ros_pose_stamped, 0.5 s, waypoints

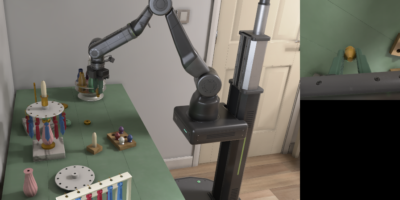R 548 -210 166, -1 0 -100, -56 83 1, 23. Base. Camera 785 1353 867, -28 -86 -43, -96 29 6
pose: {position: {x: 0.5484, y: -0.2100, z: 0.1664}, orientation: {x: 0.294, y: -0.956, z: -0.003, w: 0.002}}
gripper: {position: 0.0232}
base: {forward: 0.0000, left: 0.0000, turn_left: 0.000}

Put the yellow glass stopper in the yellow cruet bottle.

pose: {position: {x: 0.5876, y: -0.4075, z: 0.2157}, orientation: {x: 0.060, y: -0.998, z: -0.001, w: 0.000}}
gripper: {position: 0.0002}
base: {forward: -0.0001, left: 0.0000, turn_left: 0.000}
